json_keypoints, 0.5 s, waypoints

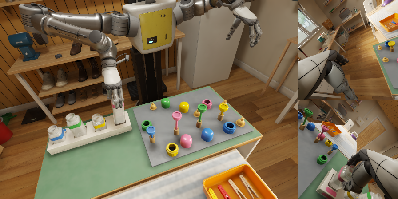R 511 -401 982, 15 -19 -97, 98 -11 17, 43, tips 14 21 133, 25 80 135, 7 80 135, -11 46 60. L 530 242 1096, 0 0 -100, -96 -29 0, 104, tips 9 10 133, 25 -112 135, 7 -113 135, -11 -113 131. Base. Camera 1024 -445 1413, -70 26 -66, 42 90 -9
{"right": {"points": [492.5, -378.7, 1097.9, 479.7, -397.9, 976.0, 541.7, -405.1, 987.1], "thumb": [13.7, 20.7, 133.5], "index": [25.5, 80.2, 135.2], "middle": [7.0, 80.3, 135.2], "ring": [-11.0, 46.4, 60.2]}, "left": {"points": [530.3, 241.2, 1216.0, 471.3, 223.6, 1095.8, 589.7, 259.4, 1096.1], "thumb": [8.8, 9.9, 133.1], "index": [24.9, -112.5, 134.8], "middle": [6.5, -112.6, 135.3], "ring": [-11.4, -113.3, 131.3]}, "base": [0.0, 0.0, 0.000]}

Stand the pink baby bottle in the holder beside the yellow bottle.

{"right": {"points": [513.3, -405.6, 1081.8, 494.4, -409.9, 960.9, 542.3, -416.1, 963.4], "thumb": [10.7, 40.7, 129.0], "index": [24.4, 70.0, 133.0], "middle": [6.6, 70.6, 132.7], "ring": [-11.0, 46.3, 60.1]}, "left": {"points": [530.1, 241.7, 1215.9, 471.1, 224.0, 1095.8, 589.5, 259.8, 1096.1]}, "base": [0.0, 0.1, 0.000]}
